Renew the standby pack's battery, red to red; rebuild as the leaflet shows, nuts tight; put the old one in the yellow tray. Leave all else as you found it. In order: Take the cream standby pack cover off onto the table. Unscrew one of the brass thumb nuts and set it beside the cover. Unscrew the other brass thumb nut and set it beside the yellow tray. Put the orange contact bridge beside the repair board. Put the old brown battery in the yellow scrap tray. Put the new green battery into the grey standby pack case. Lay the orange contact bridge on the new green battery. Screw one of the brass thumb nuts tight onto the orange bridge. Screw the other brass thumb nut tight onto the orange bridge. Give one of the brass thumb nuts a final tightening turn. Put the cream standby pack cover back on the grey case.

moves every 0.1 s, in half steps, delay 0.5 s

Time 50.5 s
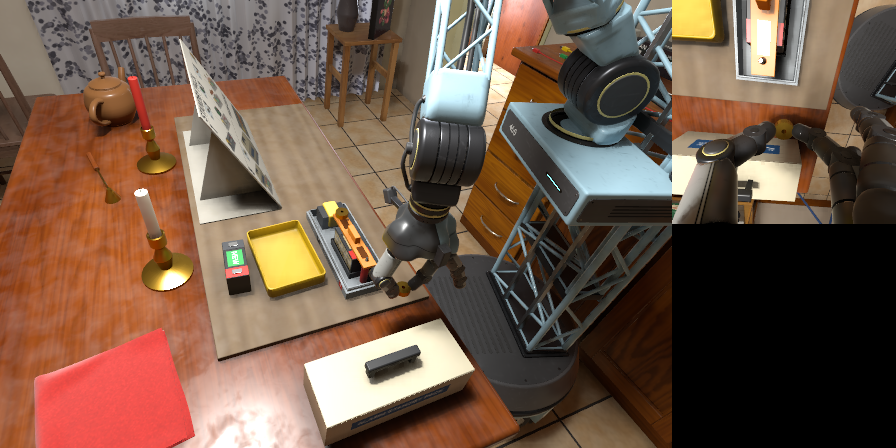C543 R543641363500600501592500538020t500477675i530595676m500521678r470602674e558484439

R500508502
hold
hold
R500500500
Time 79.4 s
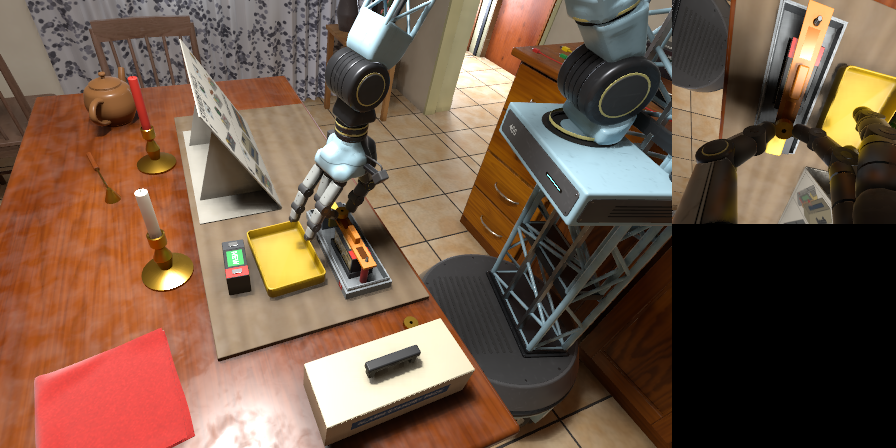C543 R514637412500600500423500437020t500477675i530598675m500521678r470598675e572472444

hold
R502498500500516498500t500510497m500483494
R502498500500536498500t500504499m500493498
R502498500500568500500t500499500m500499500
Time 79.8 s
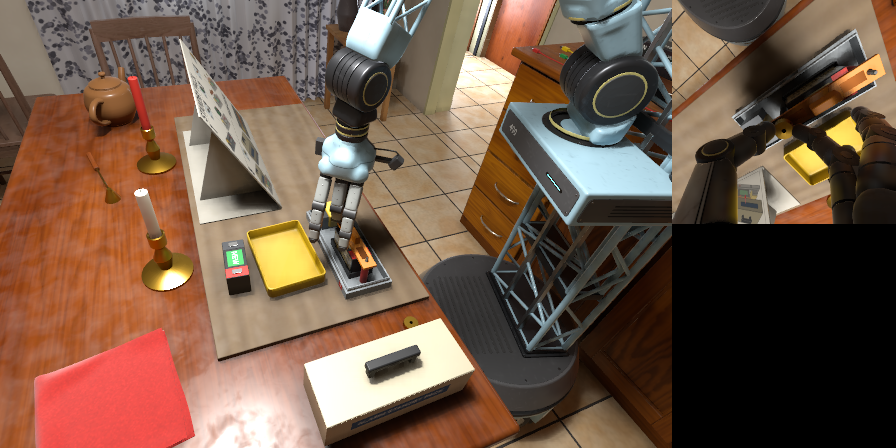C543 R514637412499600500475500403020t500477675i530596676m500521678r470595676e570474451

R502496500498594500500m500501500
R502496500498608500500t500499500
R500498502500612500500m500500499
R500500500500612500500t500498499m500501499
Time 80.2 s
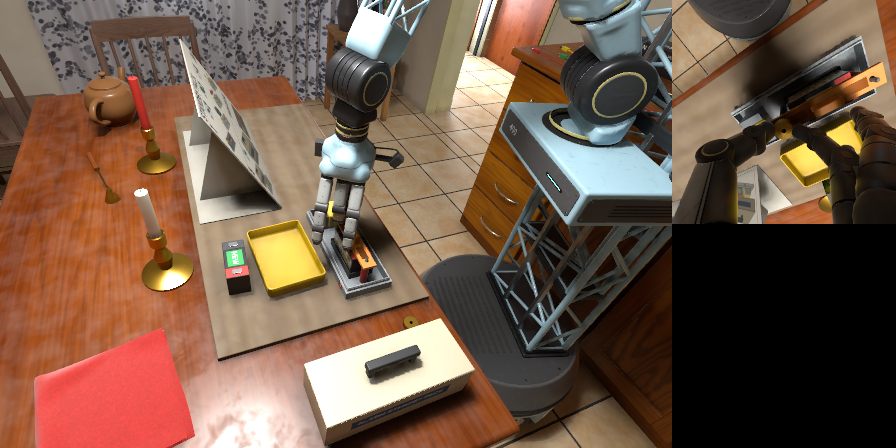C543 R514637412499600500476500403021t500477675i530594676m500521678r470594676e570474452

R500500500500610500500m500502499
R500498500500610500500t500498500
R500498500500610500500t500499500i500502499r500502499
R500500500500610502500t500499501i500515492m500501501r500515492
